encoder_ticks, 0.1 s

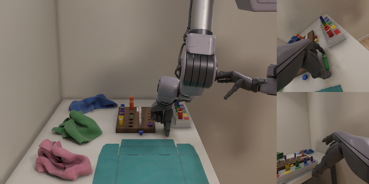R joints 16 -7 59 91 -66 -66, 489 61 131, -6 89 -44, 70 35 62, 96, tips 15 -12 123, 26 105 124, 5 106 125, -16 106 122, -40 102 103. L joints -34 7 105 -4 -35 16, 264 316 16, 0 0 -100, -99 -13 0, 43, tips 15 -6 124, 24 -85 126, 5 -43 72, -11 -40 64, -27 -38 58. Torso joints 708. Base. Camera -1129 424 533, 97 0 -25, 0 -100 0
2230,1973,2722,3088,1299,1295,96,15,-12,123,26,105,124,5,106,125,-16,106,122,-40,102,103,1657,2122,3246,2002,1654,2225,43,15,-6,124,24,-85,126,5,-43,72,-11,-40,64,-27,-38,58,708,0,0,2048

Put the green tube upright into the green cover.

2230,1973,2722,3088,1299,1295,96,15,-12,123,26,105,124,5,106,125,-16,106,122,-40,102,103,1651,2125,3266,2003,1640,2226,43,15,-6,124,24,-86,126,5,-43,73,-11,-40,65,-27,-38,59,708,0,0,2048
